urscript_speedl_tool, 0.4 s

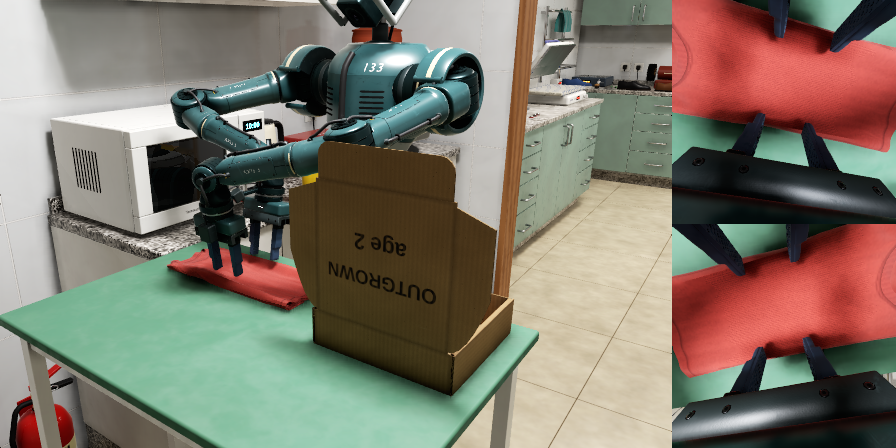R -167 483 1243, -10 98 -14, -81 0 59, 52. L -236 482 1156, 8 99 10, 80 -1 -60, 52. Base. Camera 528, 0 32 95, 100 0 0

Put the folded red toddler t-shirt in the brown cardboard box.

speedl(in_tool([-0.006, 0.002, 0.037, -0.01, -0.06, 0.00]), a=5) # right
rq_move(134) # right
speedl(in_tool([-0.004, 0.000, 0.038, 0.01, -0.03, 0.00]), a=5) # left
rq_move(134) # left
set_base([0.000, 0.000, 0.000])
